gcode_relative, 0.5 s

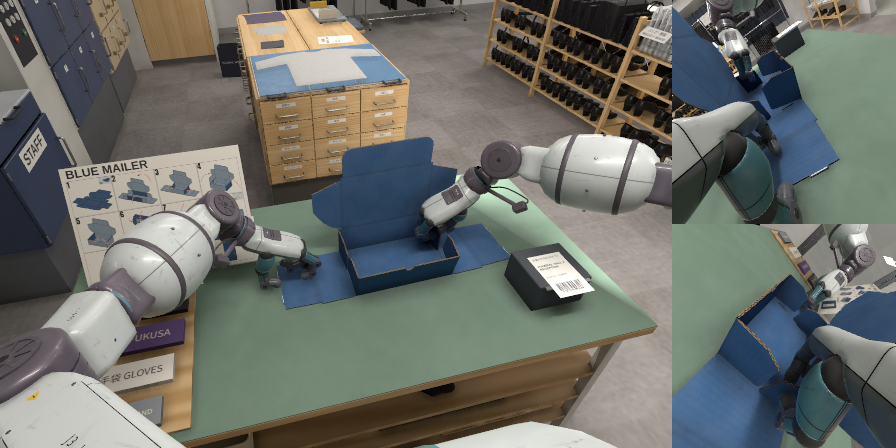R 801 -124 854, 31 2 -95, -6 100 0, 0, tips 23 46 132, 28 64 135, 9 56 78. L 763 234 821, 0 -9 -100, -5 100 -9, 27, tips 24 -25 133, 25 -90 135, 9 -54 93. Base. Camera 89 253 1535, 76 -15 -64, -22 -98 -3

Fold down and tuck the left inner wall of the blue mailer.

T2 G91 G1 X-1.1 Y2.2 Z15.3 A0.0 B0.0 C0.0 S25.8
T2 M100 (thumb) 0.7 -0.8 1.0
M100 (base) -0.1 -0.1 0.0
